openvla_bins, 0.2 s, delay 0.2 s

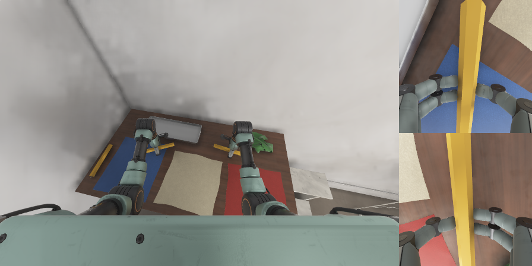R 185 110 798, -4 55 83, 35 -77 53, 20, tips 0 -21 129, 12 17 130, -12 17 130. L -252 97 819, 0 56 83, 29 79 -54, 21, tips 0 21 130, 12 -17 130, -12 -17 131. Base. Head 0 55. Camera 1558, 1 -56 -83

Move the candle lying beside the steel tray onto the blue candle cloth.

128 128 128 128 128 128 12 128 128 128 128 128 128 128 128 128 122 134 124 128 131 132 12 128 128 128 128 128 128 128 128 128 128 128 128 128 128
